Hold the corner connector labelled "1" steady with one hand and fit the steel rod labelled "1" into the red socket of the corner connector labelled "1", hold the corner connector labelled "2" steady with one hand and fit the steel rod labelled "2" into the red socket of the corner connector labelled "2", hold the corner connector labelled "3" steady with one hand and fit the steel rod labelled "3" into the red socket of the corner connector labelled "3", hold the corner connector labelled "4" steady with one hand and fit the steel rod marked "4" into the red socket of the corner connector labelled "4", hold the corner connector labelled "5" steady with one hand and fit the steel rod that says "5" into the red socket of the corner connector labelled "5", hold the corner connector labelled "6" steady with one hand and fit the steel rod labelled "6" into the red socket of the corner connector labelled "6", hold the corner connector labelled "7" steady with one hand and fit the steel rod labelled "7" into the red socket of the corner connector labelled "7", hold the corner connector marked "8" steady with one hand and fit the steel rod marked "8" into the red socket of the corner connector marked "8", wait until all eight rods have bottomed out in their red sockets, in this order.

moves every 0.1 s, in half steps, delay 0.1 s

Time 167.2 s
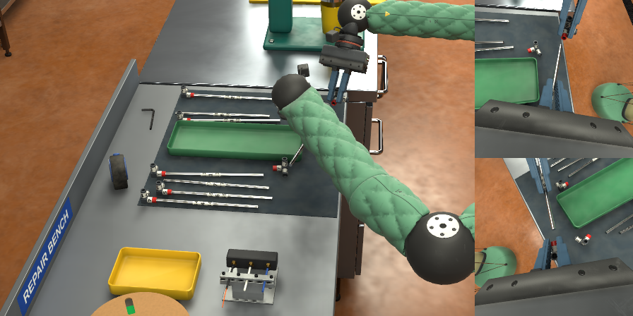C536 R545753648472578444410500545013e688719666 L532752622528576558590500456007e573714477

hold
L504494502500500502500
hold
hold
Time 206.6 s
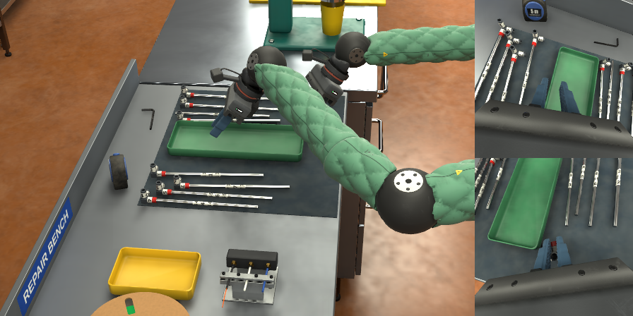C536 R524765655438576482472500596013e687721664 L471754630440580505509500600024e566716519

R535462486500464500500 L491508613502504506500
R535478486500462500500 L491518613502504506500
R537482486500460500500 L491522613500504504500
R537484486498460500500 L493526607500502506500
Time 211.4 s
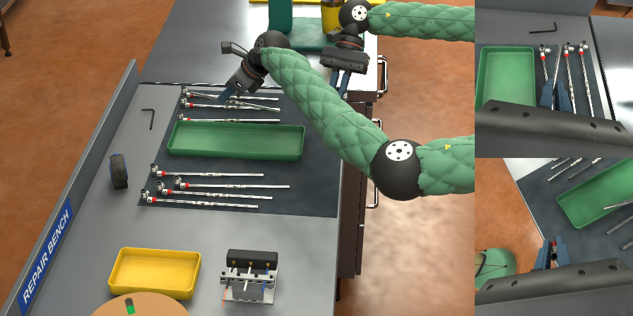C536 R545753647471576442411500545013e688720666 L478756662444577531548500588007e567720530

R506494500 L548480463500540500500
L548480463500540500500
L550484461500540500500
L550484461500542498500
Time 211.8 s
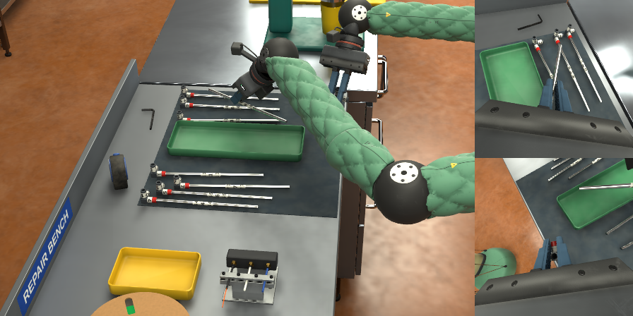C536 R545753647471576442411500545013e689720667 L486754656453577543568500573007e567719517

L550486461500542498500
R504496500 L550488463502540498500
L550488463502540500500
L550488461500540500500
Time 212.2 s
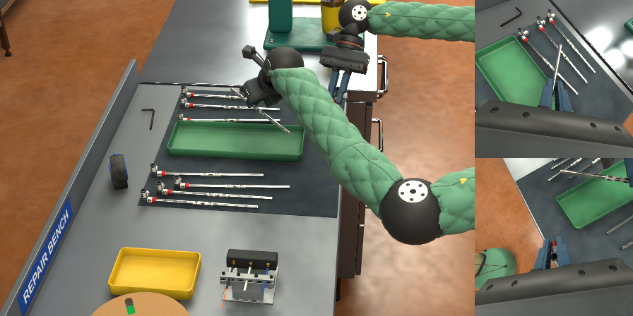C536 R545753647471576442410500545013e688720666 L497751647469577556588500548007e568717499

L549492459500540500500
L551494459500542498500e506496468
L551496459500542498500
L551496459500540500500
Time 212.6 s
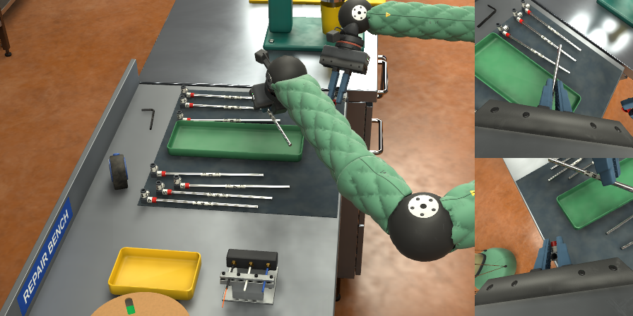C536 R545753647471576442410500545013e688720666 L506751639486577563598500522007e570715489

L551498459500540500500
L549498457500540500500
L549500459500542498500
L549500457500540498500
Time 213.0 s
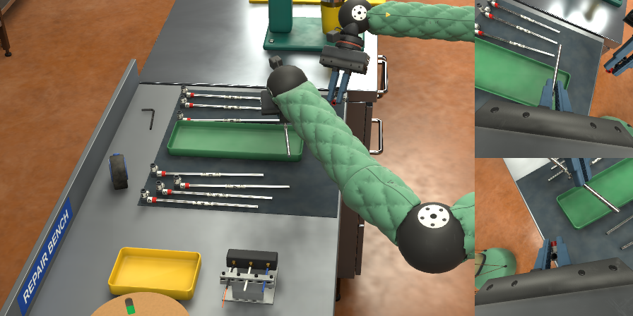C536 R545753647471576442410500545013e688720666 L516751630504577564600500494007e572714481

L551502457500540500500
L552502461500540500500
L552500473500538500500
L549498489500530500500
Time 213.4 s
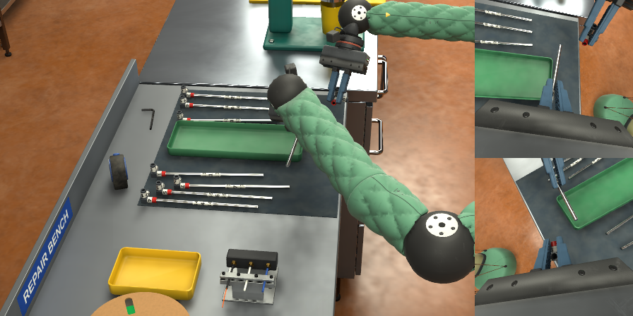C536 R545753647471576442411500545013e688720666 L526753622522577560594500466007e573714476

L539498507500520500500
L529498518
L519496519500504498500
L509496509
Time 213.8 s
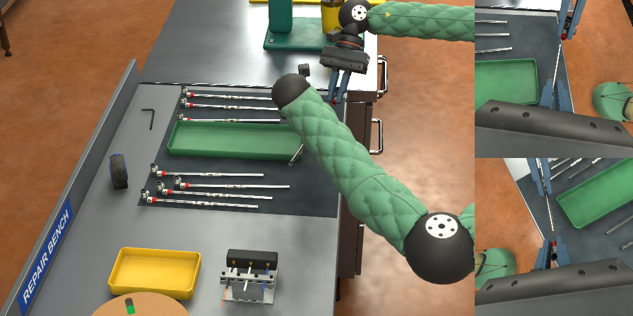C536 R545753647471576442410500545013e688720666 L533753624529577557589500455007e573715478

L504494504500500500500
hold
hold
hold
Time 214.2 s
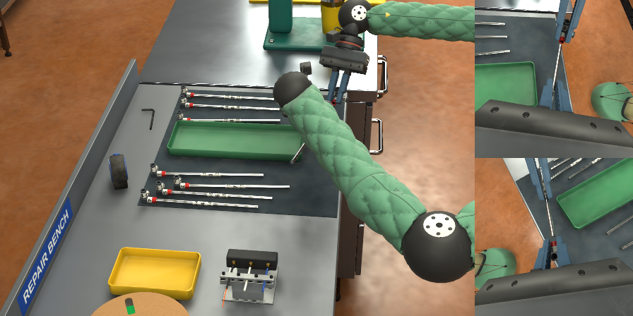C536 R545753647471576442410500545013e688720666 L533753625529577557589499455007e573715478

L504496502
R504496498 L506496506
L509496509
L509496509
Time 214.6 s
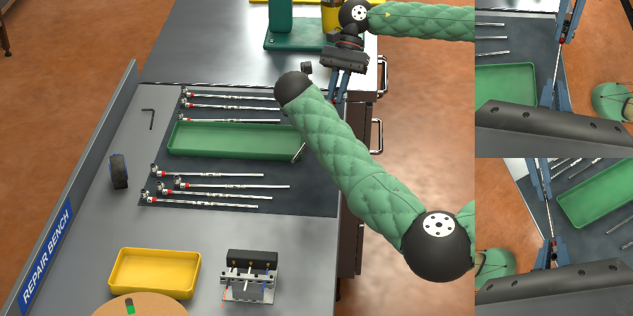C536 R545753647471576442410500545013e688720666 L534753626529577557589499455007e572716479

L509494509
L509494509498500502500
L509494511
L509494511
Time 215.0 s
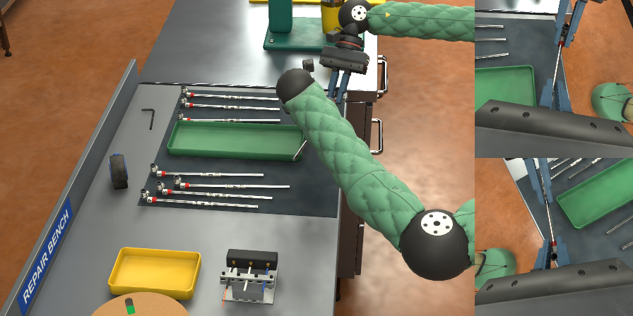C536 R545753647471576442411500545013e688720666 L535753628529577557589500455007e572716481

L509494509
L511496511
L511498511500500500500
L511498513
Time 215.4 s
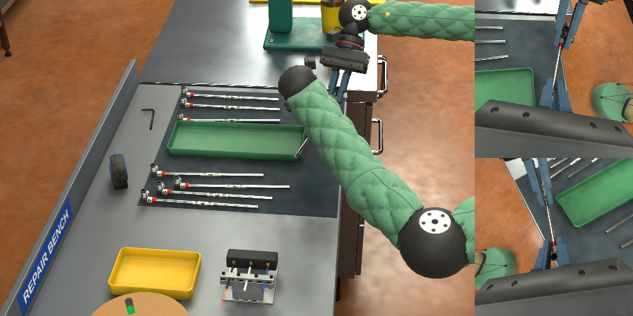C536 R545753648471577443411500545013e688720666 L536753629528578556589500455007e572716482

L511498513
L511496513
L511496511
hold
